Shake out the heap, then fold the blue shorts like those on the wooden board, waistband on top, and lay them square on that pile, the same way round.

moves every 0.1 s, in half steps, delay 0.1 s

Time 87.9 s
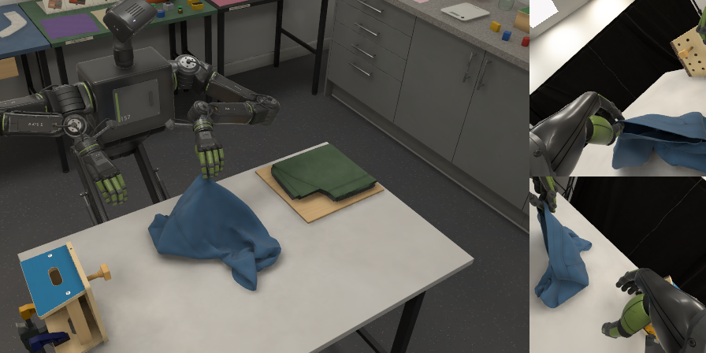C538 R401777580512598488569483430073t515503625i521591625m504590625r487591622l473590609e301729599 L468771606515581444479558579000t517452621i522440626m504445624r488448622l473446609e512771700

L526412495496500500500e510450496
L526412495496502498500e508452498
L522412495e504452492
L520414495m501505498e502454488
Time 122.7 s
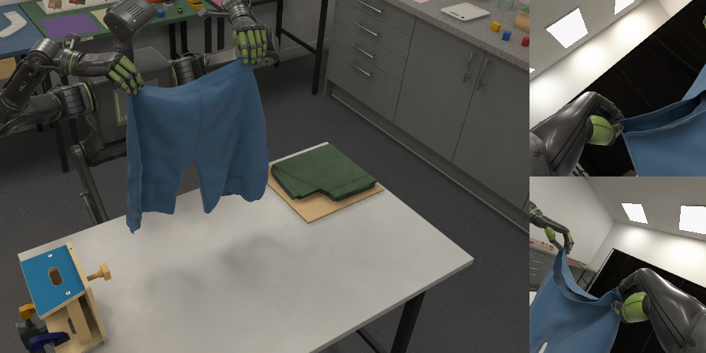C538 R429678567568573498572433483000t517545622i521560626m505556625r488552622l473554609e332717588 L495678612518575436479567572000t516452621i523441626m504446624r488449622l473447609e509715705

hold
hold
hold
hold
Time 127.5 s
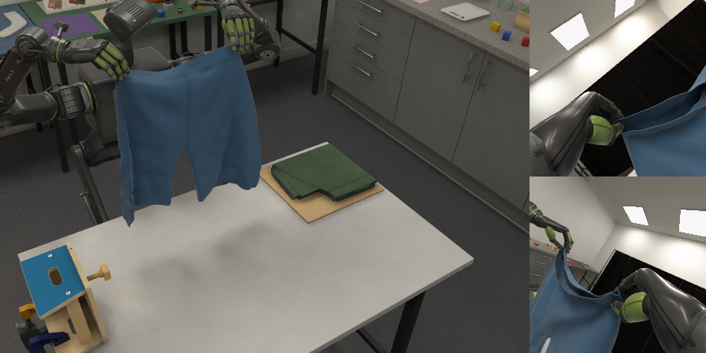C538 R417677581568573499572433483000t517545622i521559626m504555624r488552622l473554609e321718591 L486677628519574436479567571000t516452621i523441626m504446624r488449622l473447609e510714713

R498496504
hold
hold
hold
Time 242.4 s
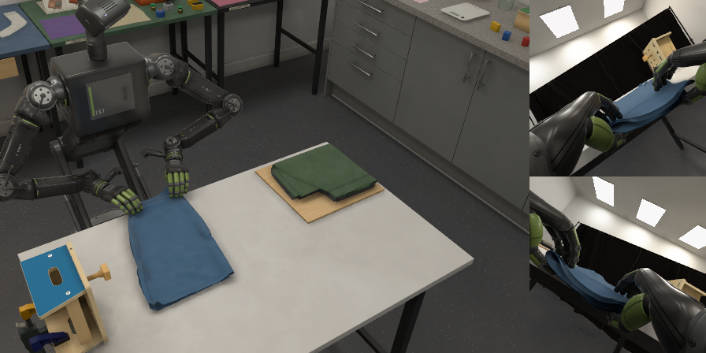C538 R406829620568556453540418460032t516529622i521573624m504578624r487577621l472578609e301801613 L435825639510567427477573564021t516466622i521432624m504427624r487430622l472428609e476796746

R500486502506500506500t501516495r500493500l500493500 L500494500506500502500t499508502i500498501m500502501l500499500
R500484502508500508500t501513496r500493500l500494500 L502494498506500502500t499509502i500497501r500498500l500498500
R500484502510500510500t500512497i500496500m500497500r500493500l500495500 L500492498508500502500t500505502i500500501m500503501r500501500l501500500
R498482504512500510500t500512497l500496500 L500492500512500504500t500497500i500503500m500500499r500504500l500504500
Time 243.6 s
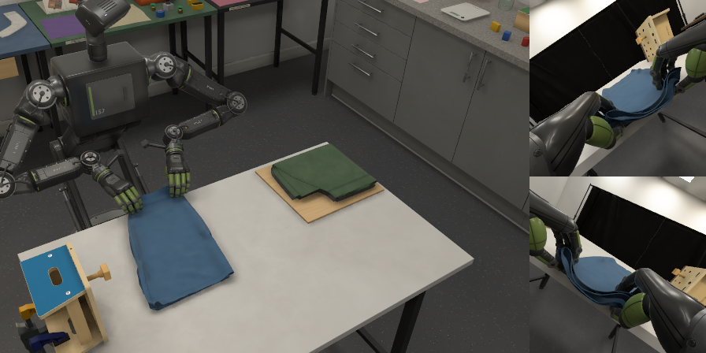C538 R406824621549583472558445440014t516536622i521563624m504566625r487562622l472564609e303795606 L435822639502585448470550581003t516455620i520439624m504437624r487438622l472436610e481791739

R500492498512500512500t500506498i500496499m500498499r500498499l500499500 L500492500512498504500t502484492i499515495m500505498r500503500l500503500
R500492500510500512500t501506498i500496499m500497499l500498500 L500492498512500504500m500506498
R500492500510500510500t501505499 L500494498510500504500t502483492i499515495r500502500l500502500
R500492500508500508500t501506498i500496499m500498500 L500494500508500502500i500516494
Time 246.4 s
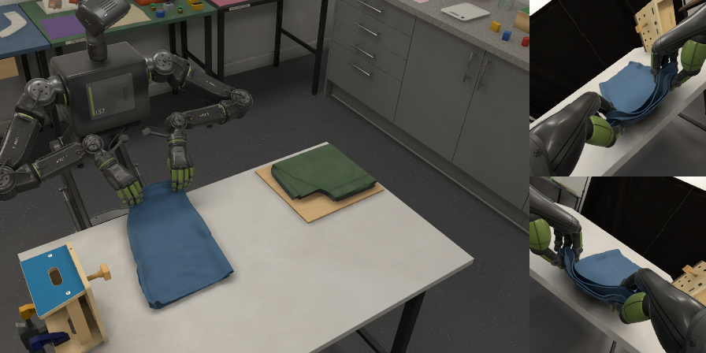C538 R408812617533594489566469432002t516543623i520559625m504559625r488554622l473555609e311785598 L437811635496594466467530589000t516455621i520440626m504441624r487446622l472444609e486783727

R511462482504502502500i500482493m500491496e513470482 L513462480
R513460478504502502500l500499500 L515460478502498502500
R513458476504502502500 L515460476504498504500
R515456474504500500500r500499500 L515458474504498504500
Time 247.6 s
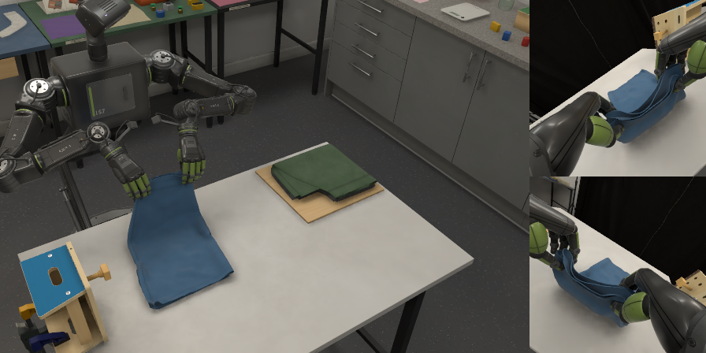C538 R419789600528596499564480426002t517543623i522559626m504559626r488552622l472554609e320770590 L448788617488596474461519590000t516455621i520440626m504441624r487446622l472444609e490769712

R519470467506502502500 L519472467504498502500
R519472467504502502500e514478494 L521472465504498504500
R519472465504502500500 L521474465
R519474467504502500500 L521476467502498502500
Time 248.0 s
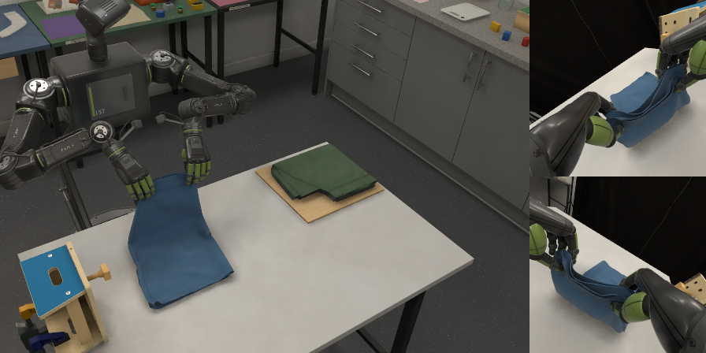C538 R423784593526596502564484424002t517543623i522559626m504559626r488552622l472554609e324765589 L452783611486596477460515590000t516455621i520440626m504441624r487446622l472444609e489765706

R509484482 L511484482
R502494494 L504492496500500500500
hold
Lt503478489
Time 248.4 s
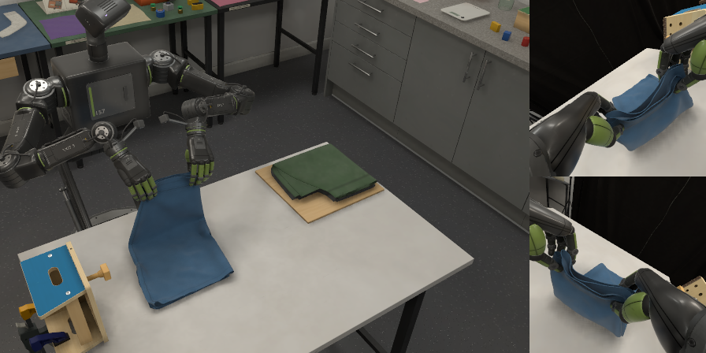C538 R426781588526596504563486424002t517543623i522559626m504559626r488552622l472554609e326763588 L455780606485596479459514590000t516455621i520440626m504441624r487446622l472444609e488763702

hold
R498498502
hold
R496496504 L498498502
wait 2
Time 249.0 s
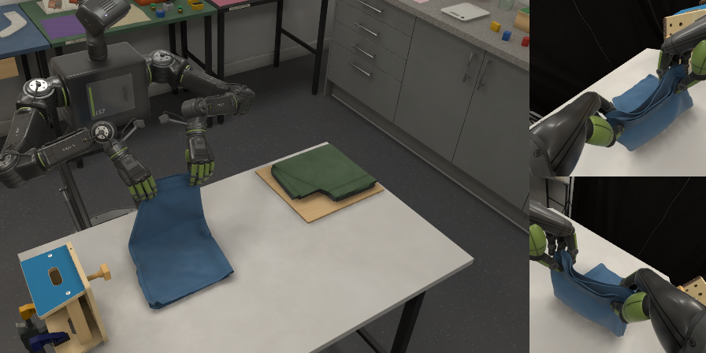C538 R426781589526596504563486424002t517543623i522559626m504559626r488552622l472554609e326763588 L455780606485596478459514590000t516455622i520440626m504441624r487446622l472444609e488763702

hold
hold
B505500500
B516499500
B529499500
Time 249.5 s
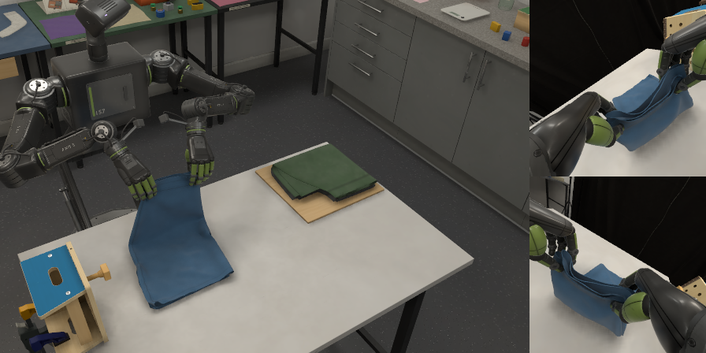C538 R426780588527596503563485424002t517543623i522559626m504559626r488552622l472554609e326763588 L455779606485596478459514590000t516455622i520440626m504441624r487446622l472444609e489763702

R504504492502500502500 B540499500
B547498500
B549498501
B547498501
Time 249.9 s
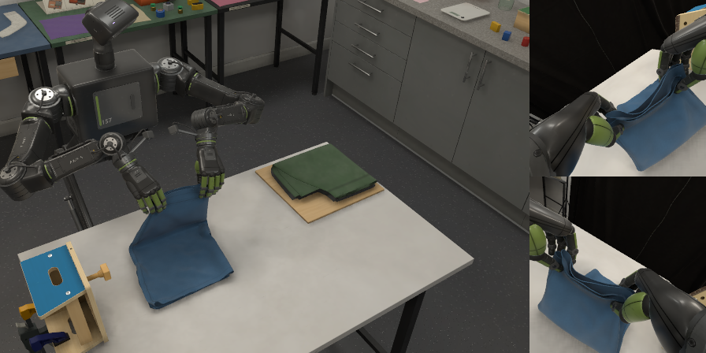C538 R436781572526597504563486424002t517543623i522559626m504559626r488552622l472554609e335763574 L466780590485596478459514590000t516455622i520439626m504441624r487446622l472444609e497763688

B541498500
B532499500
B520499500
hold
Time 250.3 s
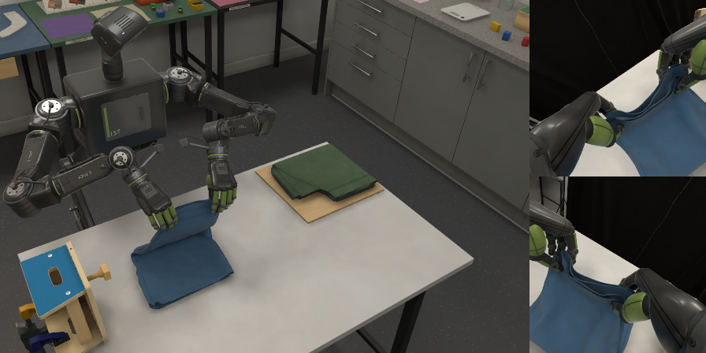C538 R446781558526597504563487424002t517543623i522559626m504559626r488552622l472554609e345763559 L475780575485596479459514590000t516455622i520439626m504441624r487446622l472444609e507763673

hold
hold
hold
hold
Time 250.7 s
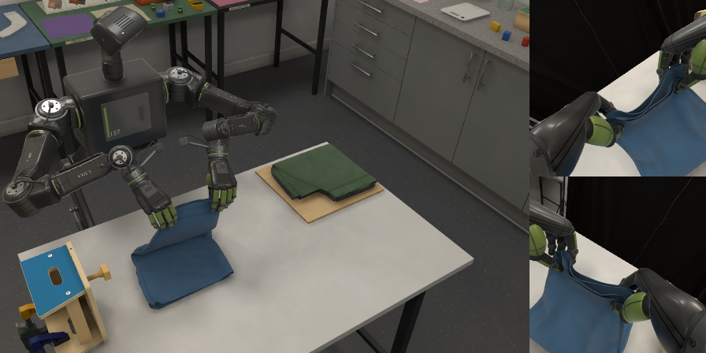C538 R445780558526596504563486424002t517543623i522559626m504559626r488552622l472554609e346763557 L474779576485596478459514590000t516455622i520439626m504441624r487446622l472444609e508763671

hold
hold
hold
hold
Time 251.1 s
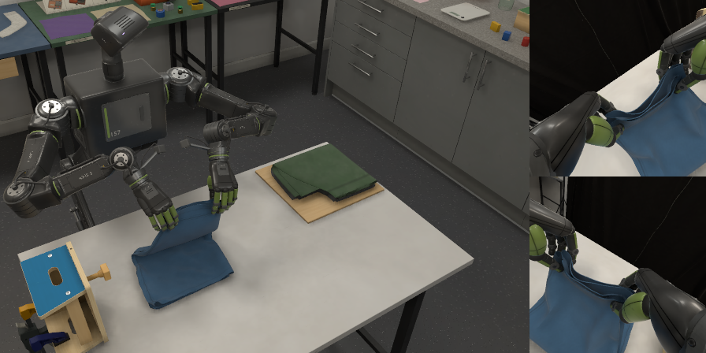C538 R446781557526597504563486424002t517543623i522559626m504559626r488552622l472554609e346763557 L475780575485596478459514590000t516455622i520439626m504441624r487446622l472444609e508763671

hold
hold
hold
hold
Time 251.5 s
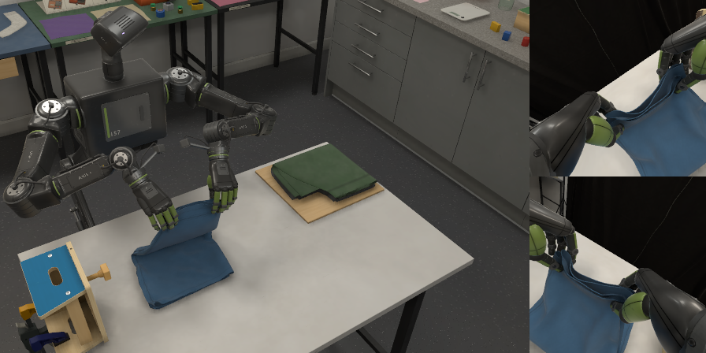C538 R446781558526597504563486424002t517543623i522559626m504559626r488552622l472554609e346763557 L475780575485596478459514590000t516455622i520439626m504441624r487446622l472444609e508763671

R498498502
hold
hold
hold
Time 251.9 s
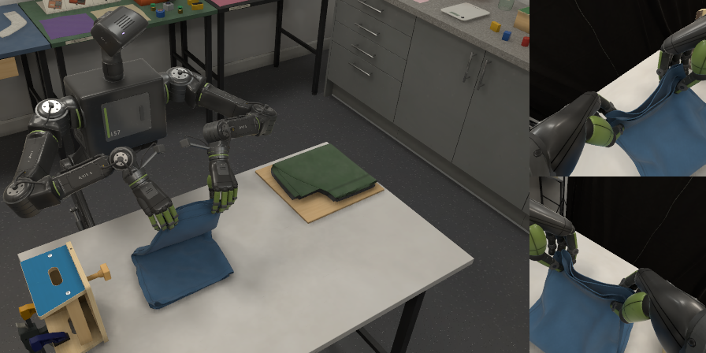C538 R445781558526597504563486424002t517543623i522559626m504559626r488552622l472554609e346763557 L475780575485596478459514590000t516455622i520439626m504441624r487446622l472444609e508763671

hold
hold
hold
hold
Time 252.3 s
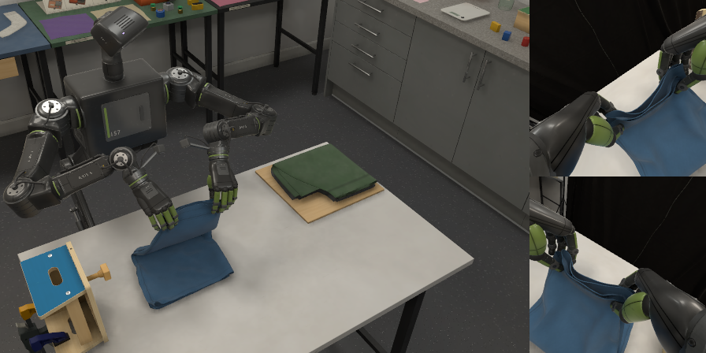C538 R445781558526597504563486424002t517543623i522559626m504559626r488552622l472554609e346763557 L475780575485596478459514590000t516455622i520439626m504441624r487446622l472444609e508763671

hold
R508506486502500502500 L508508486502500502500
R519516469506502504500 L517518469506498504500
R523522463506502504500 L523524465506498504500
R521522465506502502500 L523522467506498502500
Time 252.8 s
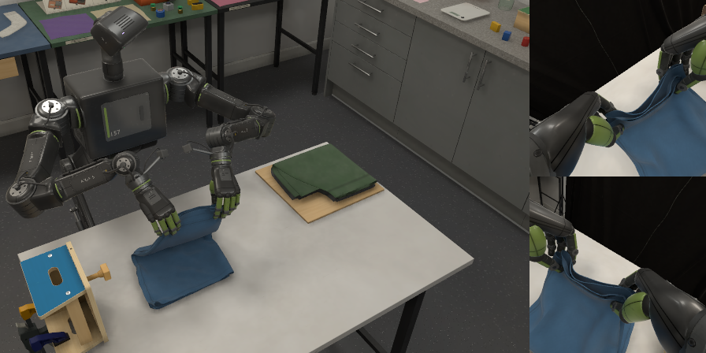C538 R448784553524597507563490423002t517543623i522559626m504559626r488552622l472554609e348764557 L477782571483597481458510590000t516455622i520439626m504441624r487446622l472444609e507764669

R519522467506502502500 L519522469506498502500
R517522467504502504500 L517522469504498504500
R517522469504502504500 L519524469504498504500
R519524469506502502500 L519524469506498502500
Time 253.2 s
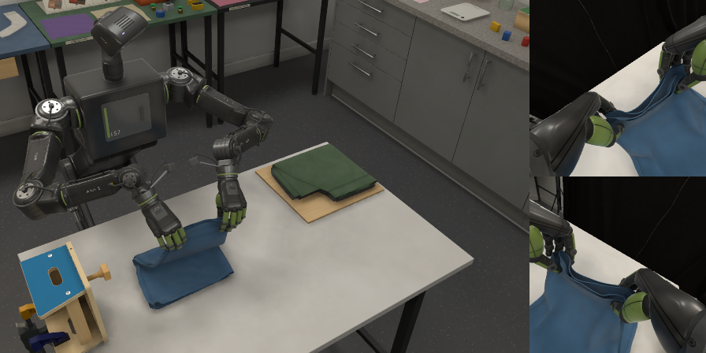C538 R453789546521597511562495422002t517543623i522559626m504559626r488552622l472554609e352765558 L482788564480597485457505590000t516455622i520440626m504441624r487446622l472444609e505765664

R517524469506502502500 L519524471506498502500
R515524470506502504500 L517524473506498504500
R515526472506502504500 L517526473504498504500
R517528471504502502500 L519528473504498502500
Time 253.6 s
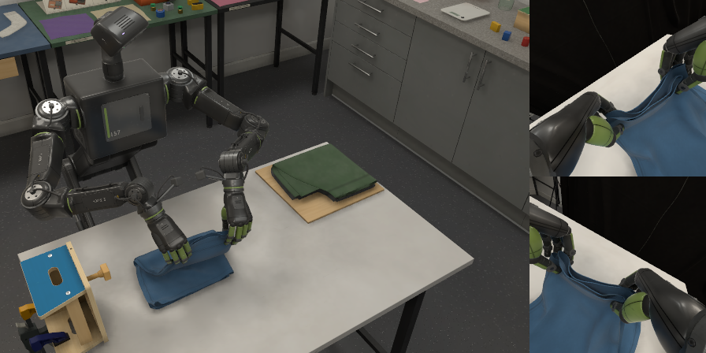C538 R457796539519597516561501421002t517543623i522559626m504559626r488552622l472554609e357767559 L486794557477597490456499590000t516455622i520440626m504441624r487446622l472444609e501766658

R515530470504502502500 L517532473504498502500
R515532470506502502500 L515532474504498502500
R513532474506502504500 L517532475506498504500
R511530476504502504500 L517528477506498504500
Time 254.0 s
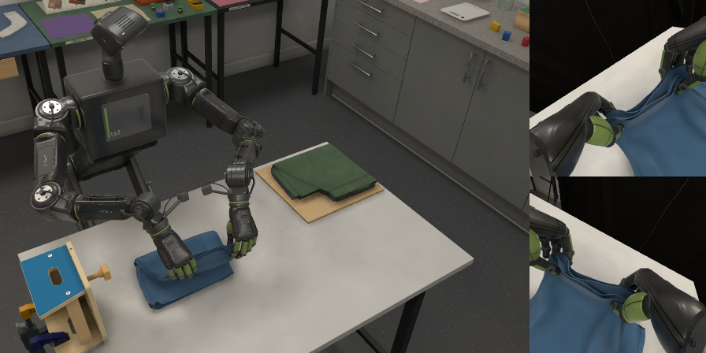C538 R461803532517597520560506420002t517543623i522559626m504559626r488552622l472554609e362768560 L489802551475597494455494589000t516455622i520440626m504441624r487446622l472444609e497767652

R511528478504502502500 L513526482504498502500
R509526482504502502500 L511524484504498502500
R506522486504502502500 L510522488
R504520488 L508518492502500500500
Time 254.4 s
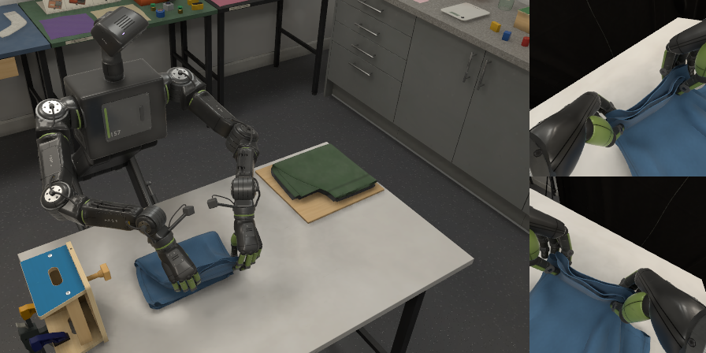C538 R463810528515596524559511420002t517543623i522559626m504559626r488552622l472554609e368769562 L492809546472596497454489588000t516455622i520440626m504441624r487446622l472444609e492768646

R504518490500500502500 L506518494502500500500
R502516492500500502500 L506516494
R502514492502500500500 L506514494502500500500
R502514494502500500500 L506514496
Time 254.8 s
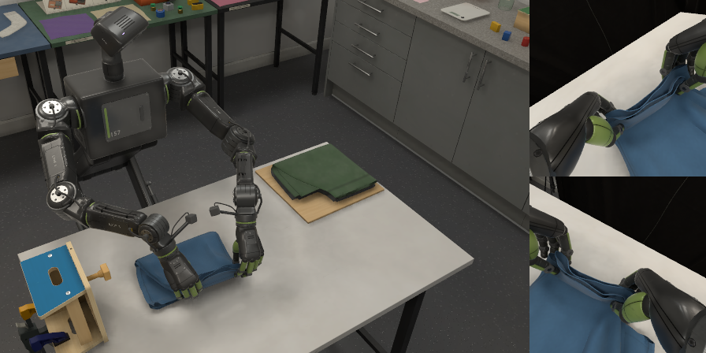C538 R465814526514596525559512420002t517543623i522559626m504559626r488552622l472554609e372770564 L493813544472596499455488588000t516455622i520439626m504441624r487446622l472444609e489769643

R500512496 L504512498502498500500
R498510498500502502500 L502510500
R498504498 L502502500500500500500
hold
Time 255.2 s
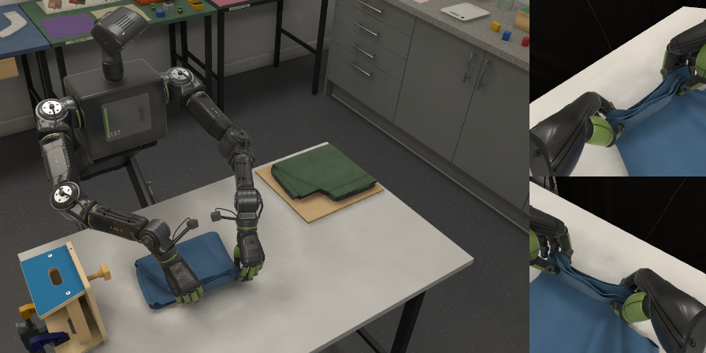C538 R465818525513596526559514420002t517543623i522559626m504559626r488552622l472554609e374771565 L494816543471596500454486588000t516455622i520439626m504441624r487446622l472444609e487769641

R498496500500500500500 L500496504
hold
hold
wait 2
R500494498494500496500 L502496498496500498500t502481491m500506498
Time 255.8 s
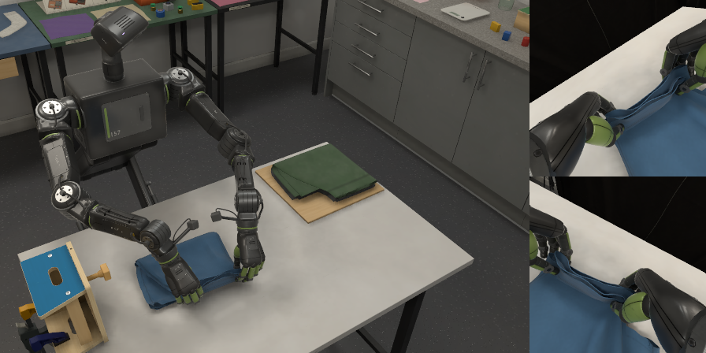C538 R465818525513596527558514420002t517543623i522559626m504559626r488552622l472554609e375771565 L494816543471596500455486588000t516455622i520439626m504441624r487446622l472444609e486769641

R504494492490500494500t501515493i498487495m500494497r500502500l500502500e494498498 L506496494490500494500t502483492i500517494m500505498
R504496492490498492500t499501499i498495498m500498499r500505500l500505500e494498496 L506496492488500494500t501489495i500513495m500504498r500499500l500499500
R504494492490498492500t498491502i499501500m500502500r500508500l500507500 L504496494490502494500t500502500i500505498m500501500r500495500l500495500
R504494492490500492500t498490502i499502500m500503500r500507500l500507500 L504494494490502494500t499510502i500500499m500498500r500493500l500494500
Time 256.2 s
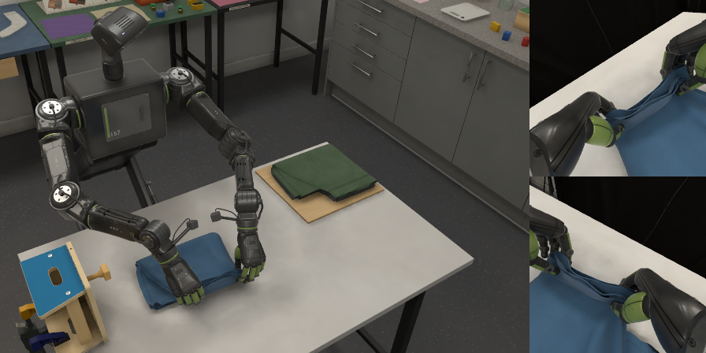C538 R466817523516596521560508420003t516542623i522559626m504558625r488554622l473556609e373771564 L495816541473596494454493589000t516456622i521440626m504441624r487445622l472444609e487770642

R504494494490500492500t499488501i500504500m500505500r500507500l500507500 L504494494488500494500t498514503i500497500m500495501r500492500l500494500
R504496496490500492500 L502494494488500494500t498513502i500496500l501494500e508502510
R504494496490500492500i500504500m500504500r500504500l500505500 L500496496488500494500t499510501i500495500m500495501r500495500l501494500
R502494496490500492500t500499500r500503500 L502494496488500494500t500503500
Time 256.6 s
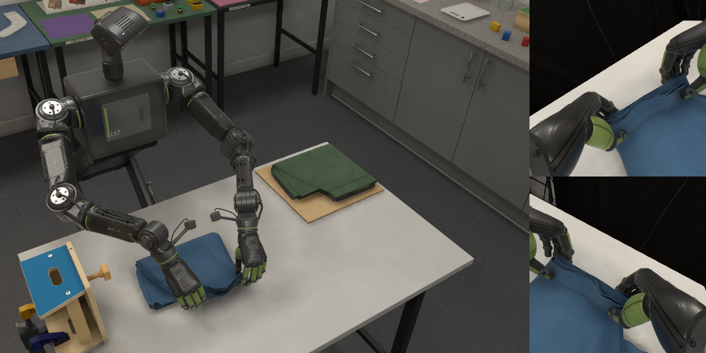C538 R468817521522597514560498420019t515529624i521563625m504563625r488563622l473565609e371772564 L496816539478597487455502589017t515469624i521437625m504437625r487437622l472436610e489771644

R502494498490500492500t500498500i500504500m500504500r500504500l500504500 L500494498488502494500t501502500i500496500m500496500r500496500l500496500
R500494500490500492500 L498494498490502494500l500497500
R500492500490500492500t500496500i500504500m500504500r500504500l500504500 L500496500490500494500t500503500i500496500m500496500r500496500l500496500
R500494500490500492500 L500494500488500494500
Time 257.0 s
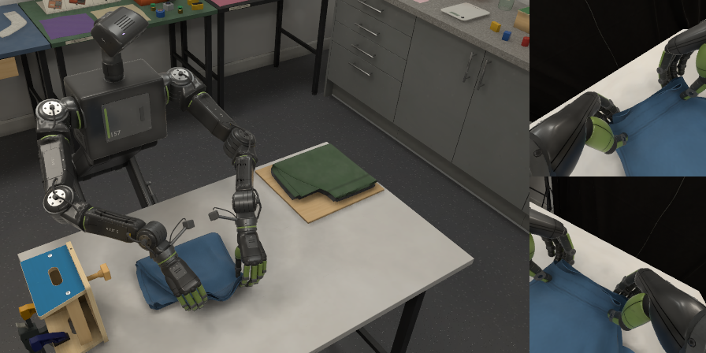C538 R469816520527596506560488420026t515527624i521567625m504567625r488567622l473569609e368774564 L497815537482596479456512589026t515473625i521433625m504433625r487433622l473431610e491773647

R500494500490498492500t500496500i500504500m500504500r500504500l500504500 L500492500488502494500t500504500i500496500m500496500r500496500l500496500
R500492502490498492500 L498492500488502496500
R498490502490500492500t500496500i500504500m500504500r500504500l500504500 L498492502490500496500t500504500i500496500m500496500r500496500l500496500
R498486502492498494500 L498486504492500496500i500498500m500498500
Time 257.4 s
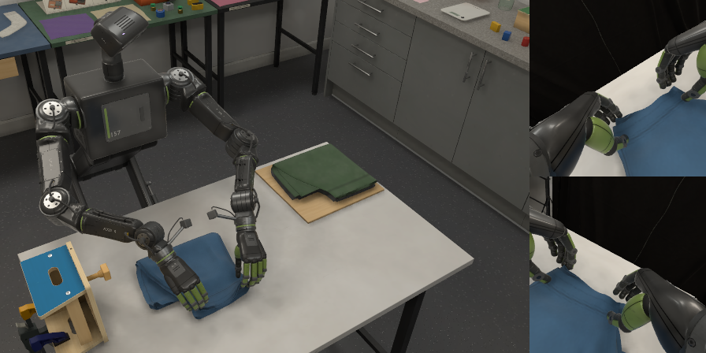C538 R469815519533594499559479422034t515523624i521571625m504571625r488572622l472574609e365776563 L498814537486594470457521588034t515477625i521428625m504428626r487428622l473427610e492775650

R496480502494498496500t500496500i500504500m500504500r500504500l500504500 L496480504494502496500t500504500i500497500m500497500r500496500l500496500
R498472504494498496500 L498474504496502496500
R496468504494498498500t500496500i500503500m500503500r500503500l500503500 L498468504496502496500t500504500i500496500m500496500r500497500l500496500
R496466502496498498500i500502500r500502500l500502500 L498466504494502496500
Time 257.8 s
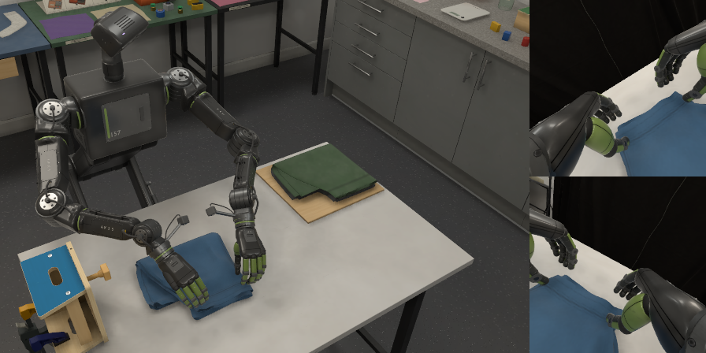C538 R469811519536593495559472424042t515519624i521576626m504576625r488576622l472578609e363776563 L498810537489593466458527587041t515481624i521425625m504425626r487424622l473422610e494775652

R496470502496498498500 L498470506494500496500i500498500
R496482502496498498500 L500482504
hold
hold
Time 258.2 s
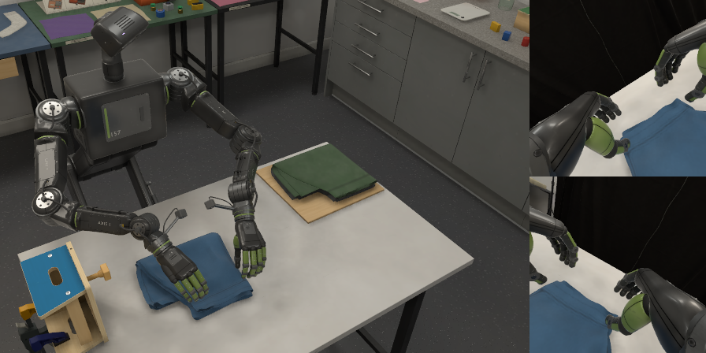C538 R468806519538592492560469426047t514516624i521577626m504577625r488578622l472580609e361775562 L498805538491592462459531586046t515484624i521422625m504422626r487422622l473420610e496774654

hold
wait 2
L498496504
L496496504
hold
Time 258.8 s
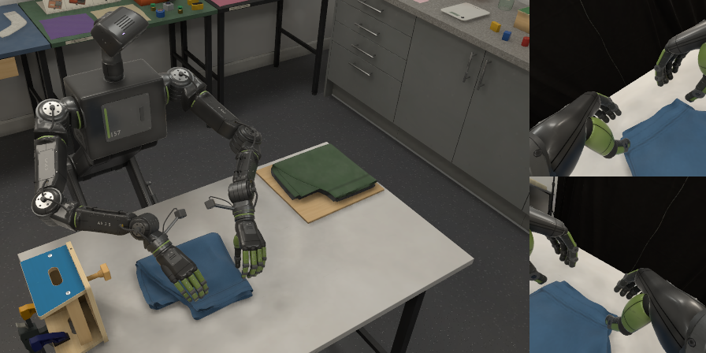C538 R468806519538592492560469426047t514516624i521577626m504577625r488578622l472580609e361775562 L498804538491592462459531586046t515484624i521422625m504422626r487422622l473420610e496774654

hold
hold
R494488508500500502500 L494488510502500498500
R486478514500498504500e488484492 L489478518504500496500
R477472523498498504500 L483474529504498496500
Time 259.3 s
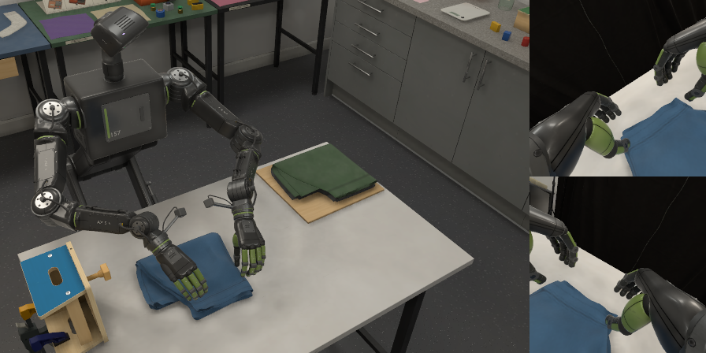C538 R468805520537593492561470427047t514516624i521577626m504577625r488578622l472580609e361775562 L497803539492593463459530586046t515484624i521422625m504422626r487422622l473420610e496774654

R469472531498498506500 L477476537504498498500
R463476537500498506500 L471478545504500498500e519492525
R459478541500498504500 L468480549506500498500
R457482545500498506500 L466482551506498498500
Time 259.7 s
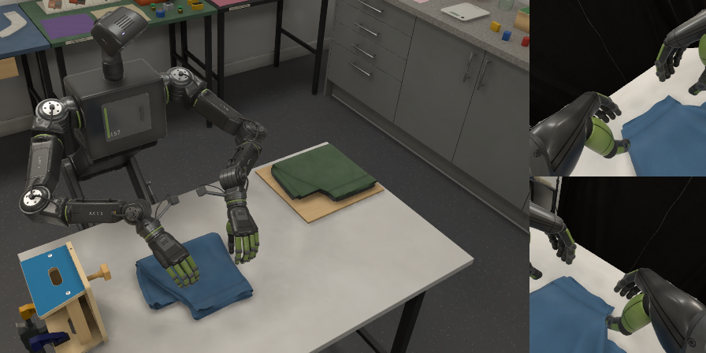C538 R460799527533594492563471428047t514516624i521577626m504577625r488578622l472580609e354772560 L492798547494594466459529587046t515484624i521422625m504422626r487422622l473420610e500773659

R455484545500498506500 L464486553
R457486543500498506500 L466488551504500498500
R459492541500498506500 L468492549506500498500
R463496537500498506500 L469496545506500498500
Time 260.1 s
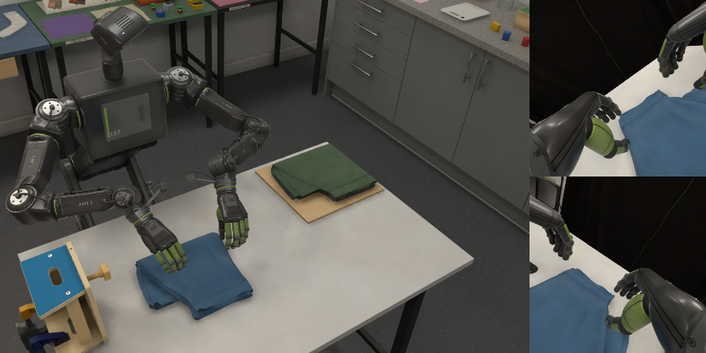C538 R451796536530595492565473428047t514516624i521577626m504577625r488578622l472580609e345772559 L484796559497595469459527587046t515484624i521422625m504422626r487422622l473420610e503773665

R465500535500500504500e472494499 L471500541504500498500
R465502535498500504500 L471502539504500498500e506498514
R465502535498498506500 L471504539506500498500e506496512
R465506535 L471504539
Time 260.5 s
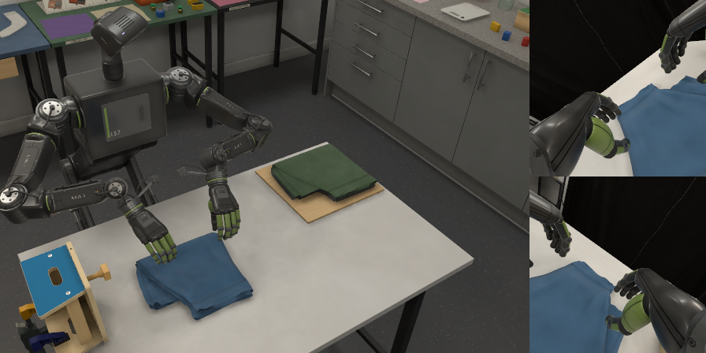C538 R443797543527596491566475429047t514516624i521577626m504577625r488578622l472580609e338771559 L478796568498596472459525588046t515484624i521422625m504422626r487422622l473420610e504774669

R465510535500500504500 L471508541504500498500
R465510533500500506500 L471510541504500498500
R465512535 L469512539504500498500
R465516535500498504500 L471514539504500498500
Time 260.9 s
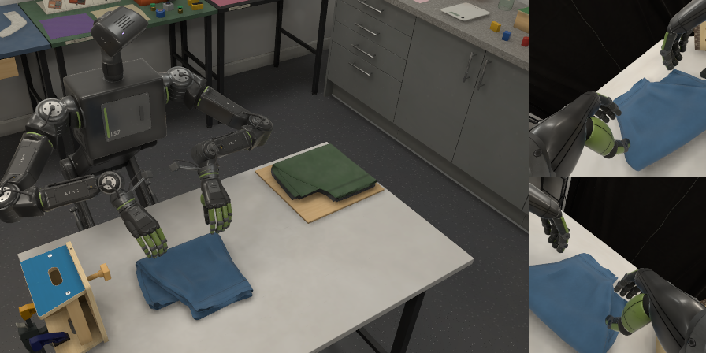C538 R436799550524597491567477429047t514516624i521577626m504577625r488578622l472580609e332772560 L473798575500597474459524588046t515484624i521422625m504422626r487422622l473420610e505775672

R465518533498498506500 L471518539504500498500
R465522535 L469522539506500498500
R467522533500500504500 L471520537e498506506
R481514521500500504500 L483512523
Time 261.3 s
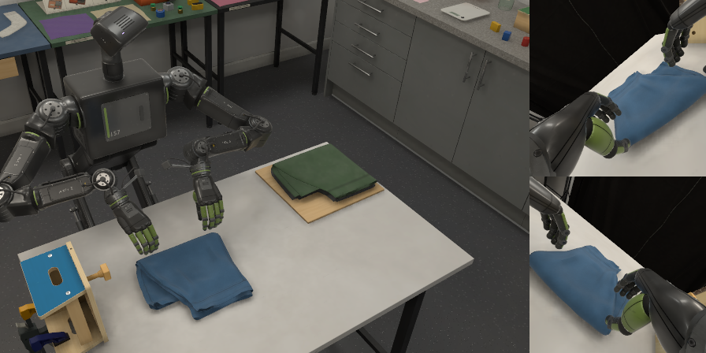C538 R427804558521597490568478430047t514516624i521577626m504577625r488578622l472580609e326773562 L465803585502597478459521589046t515484624i521422625m504422626r487422622l473420610e505778674

R494502506
hold
hold
L498496502
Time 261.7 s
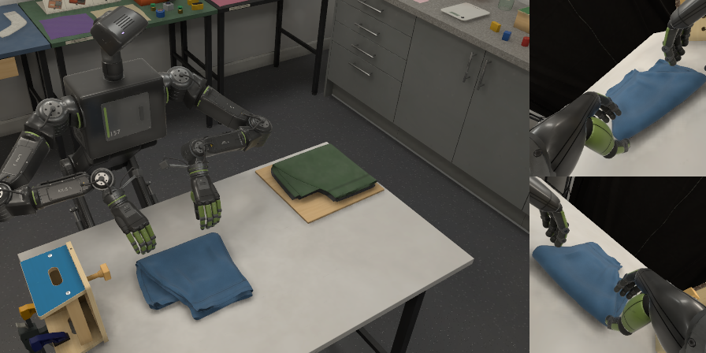C538 R425805559519598490568479430047t514516624i521577626m504577625r488578622l472580609e324774563 L464804586502598478459521589046t515484624i521422625m504422626r487422622l473420610e505778675

hold
R500506502 L500506498500502498500
R502522500 L502522494
R504532498498502500500 L504532492500502498500
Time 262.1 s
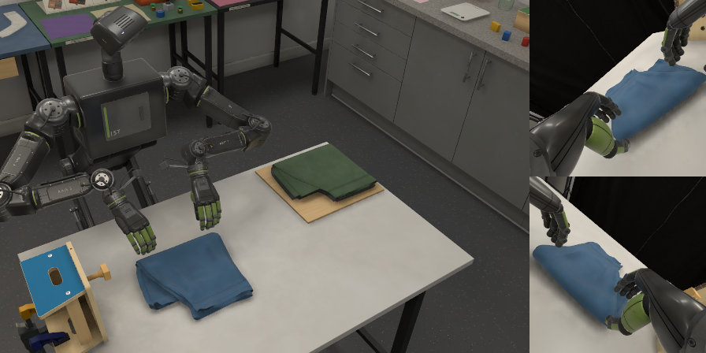C538 R425806560519598490568479430047t514516624i521577626m504577625r488578622l472580609e324774563 L464805586502598478460521589046t515484624i521422625m504422626r487422622l473420610e505778675

R504530498 L506532490
R504528498498502500500 L504528492500502498500
R504526498 L504526494498502498500
R502524500498502500500e504508502 L504524494
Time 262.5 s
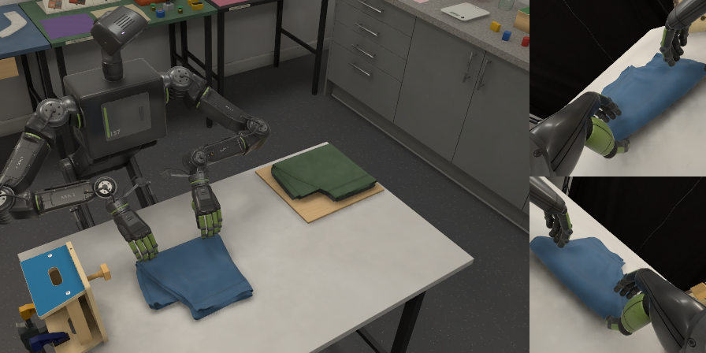C538 R426813559519598489568479429047t514516624i521577626m504577625r488578622l472580609e325778564 L465812584503598478461521590046t515484624i521422625m504422626r487422622l473420610e503781676

R502520500 L504520494500502500500
R504516498 L504516494
R502514498 L504514496
R502512498 L504512496
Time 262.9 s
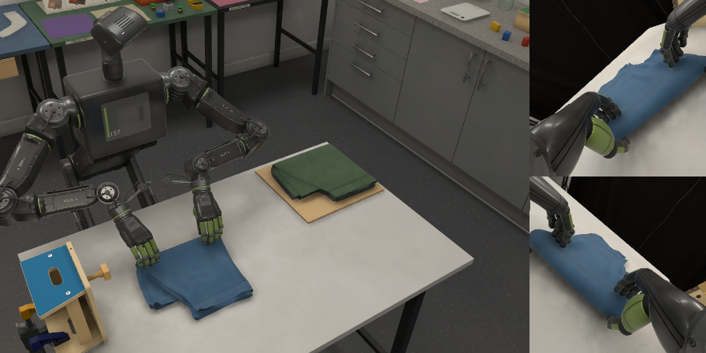C538 R427819558519597488567478429047t514516624i521577626m504577625r488578622l472580609e325779565 L466817582503597478463522590046t515484624i521422625m504422626r487422622l473420610e503783676

R502512498 L502512496
R502510498 L502510498
R502508496 L502508498498500498500
R502506496 L502506498
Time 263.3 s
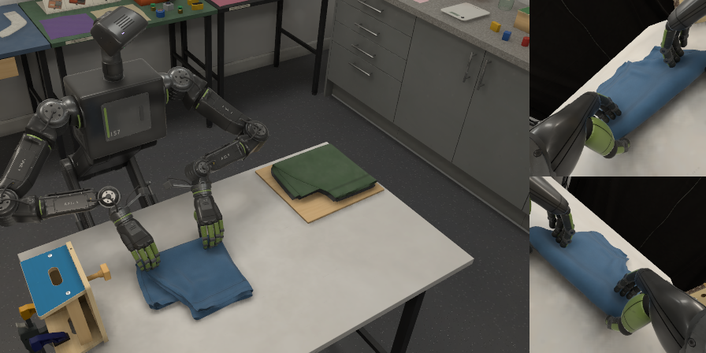C538 R428821557519597488567478429047t514516624i521577626m504577625r488578622l472580609e326781565 L467820581503597478463522590046t515484624i521422625m504422626r487422622l473420610e502785676

R502504498 L502504498
R502502500 L502504498
hold
R500500500 L502506500500500500500
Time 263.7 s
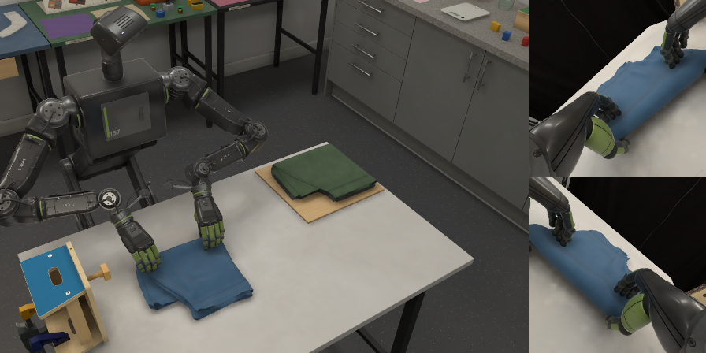C538 R428823557519597488567478429047t514516624i521577626m504577625r488578622l472580609e326781565 L467820580504597477463523590048t515485624i521422625m504422626r487422622l473420610e502785676

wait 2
Lm500500499
Lt501498500
R502498500
hold
Lm500500501
R500498500
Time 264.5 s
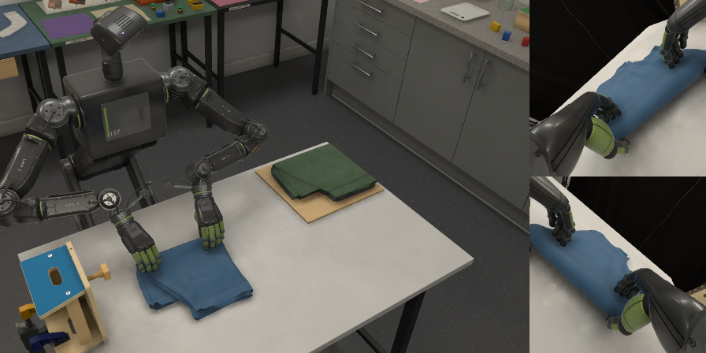C538 R428823556519597488567478429047t515516624i521577626m504577625r488578622l472580609e326781565 L468820580504597478463522590048t515485624i521422625m504422625r487422622l473420610e502785676

hold
R500498500498500498500t501501500i500499500r500496500l500496500 L500504500t500494500i500504500m500504500r500504500l500503500
Rt501510499i500495499m501497499r500494500l500494500 L500502500496500498500t500491499m500502499r500506500l500506500
R500498498496500496500t502520497i500490499m501495499 L500500500492500496500t501483497i500508499m500504499l500506500
R500498498494500496500t502529492i499485497m500492498r500496500l500497500 L500500502492500496500t502475494i500513498m500507499r500505500l500506500
R498498500496500496500t502527491i499485497m500490498r500496500l500496500 L500498502494500498500t502473491i499516496m500509498r500504500
